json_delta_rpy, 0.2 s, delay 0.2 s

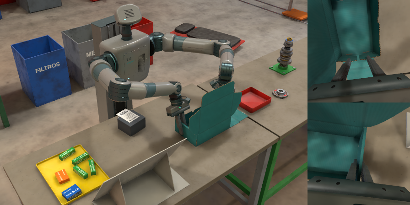R 608 -92 31, 34 -3 -94, -13 -99 -2, 16. L 666 164 89, -3 1 -100, -99 11 3, 64. Base. Camera 1546 -1243 1266, -58 57 -57, 70 71 -1

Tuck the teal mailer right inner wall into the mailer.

{"right": {"position": {"x": -0.9, "y": -0.1, "z": 2.9}, "grip": 0.00}, "left": {"position": {"x": 0.2, "y": -0.4, "z": -0.1}}}
